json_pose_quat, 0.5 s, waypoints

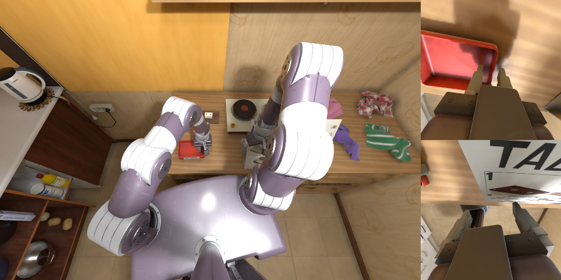R 287 -299 176, 0 0 -100, 0 -100 0, 94. L 407 -72 28, 0 0 -100, -17 -99 0, 34. Base. Camera 6 -17 879, 46 -11 -88, -23 -97 0
{"right": {"position": [0.287, -0.299, 0.176], "rotation": [0.001, -1.000, 0.000, 0.001], "gripper": 0.094}, "left": {"position": [0.407, -0.072, 0.028], "rotation": [0.002, 0.996, -0.084, 0.002], "gripper": 0.034}, "base": [0.000, 0.000, 0.000]}

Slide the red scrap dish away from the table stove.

{"right": {"rotation": [0.001, -1.000, 0.000, 0.000]}, "left": {"position": [0.407, -0.071, 0.028], "rotation": [0.002, 0.997, -0.083, 0.004], "gripper": 0.000}}
